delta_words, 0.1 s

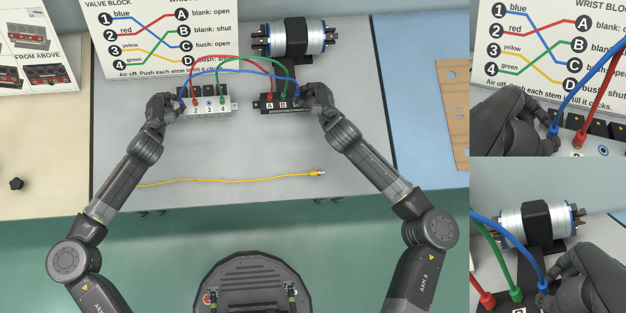R 189 1035 412, -61 74 30, 40 -4 92, 4, tips 16 35 125, 15 62 126, 7 45 63, -10 43 56, -22 42 51. L -158 1034 386, 56 74 38, 54 3 -84, 4, tips 16 -35 124, 16 -62 125, 7 -45 63, -10 -43 56, -22 -42 51. Base. Camera 1949, 0 98 22, 100 0 0

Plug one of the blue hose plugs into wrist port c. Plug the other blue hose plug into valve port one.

R down 2 open 1t501499499i500502499m500500500r500499500l501499501 L down 2 tipaway 0 open 2t500502500i500499500m500501501r500501500l500500500 B500500500
